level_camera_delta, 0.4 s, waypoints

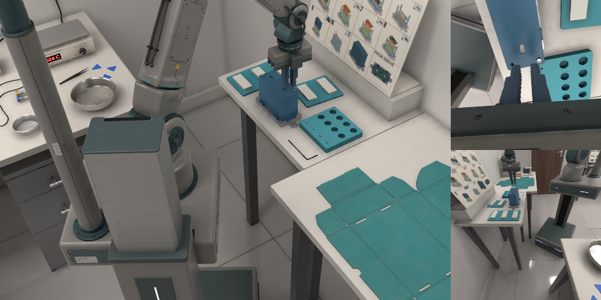R 120 959 1225, 1 100 0, 93 -1 38, 12. Base. Camera 1899, -4 70 71, 100 6 0

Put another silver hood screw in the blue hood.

R554535436499448500503 B500500500
